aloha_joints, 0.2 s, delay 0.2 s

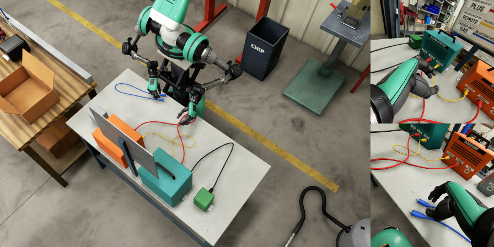R joints 34 24 -67 128 15 -79 60, 320 97 54, -7 27 -96, 91 41 5, 24, tips 15 27 124, 24 66 126, 6 66 125, -10 40 66, -22 39 60. L joints -36 49 41 137 32 -51 102, 446 401 195, 71 -41 -57, -51 -86 -1, 28, tips 15 -26 124, 24 -69 125, 6 -68 125, -10 -40 66, -22 -39 59. Torso joints 290. Base. Camera 1189 1076 1936, -37 -32 -87, -63 77 -1
[-0.634, 0.855, 0.723, 2.386, 0.557, -0.886, 1.775, 0.29, 0.015, -0.026, 0.124, 0.024, -0.069, 0.125, 0.006, -0.068, 0.125, -0.010, -0.040, 0.066, -0.022, -0.039, 0.059, 0.598, 0.421, -1.166, 2.240, 0.258, -1.374, 1.045, 0.25, 0.015, 0.027, 0.124, 0.024, 0.066, 0.126, 0.006, 0.066, 0.125, -0.010, 0.040, 0.066, -0.022, 0.039, 0.060, 0.290, 0.000, 0.000, 0.000]

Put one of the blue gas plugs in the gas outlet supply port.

[-0.635, 0.856, 0.723, 2.385, 0.558, -0.885, 1.774, 0.29, 0.014, -0.026, 0.124, 0.023, -0.069, 0.125, 0.006, -0.068, 0.125, -0.010, -0.040, 0.065, -0.021, -0.039, 0.060, 0.563, 0.380, -1.214, 2.126, 0.188, -1.274, 1.048, 0.25, 0.015, 0.027, 0.124, 0.024, 0.067, 0.126, 0.006, 0.067, 0.125, -0.010, 0.040, 0.066, -0.021, 0.039, 0.059, 0.290, 0.000, 0.000, 0.000]
